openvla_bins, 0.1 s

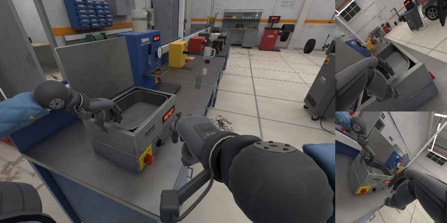R 33 85 346, -10 55 83, -22 -83 52, 31, tips 15 27 125, 26 74 125, 6 75 125, -15 75 121. L -204 47 567, 8 76 64, -45 60 -66, 40, tips 16 -18 124, 26 -75 124, 6 -75 125, -15 -75 121. Head 36 32. Camera 566, 0 -85 -53

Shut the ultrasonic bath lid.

128 128 128 128 128 128 83 128 128 128 128 128 128 128 128 128 128 128 128 127 115 124 126 124 120 105 128 128 128 128 128 128 128 128 128 128 128 128 128 128
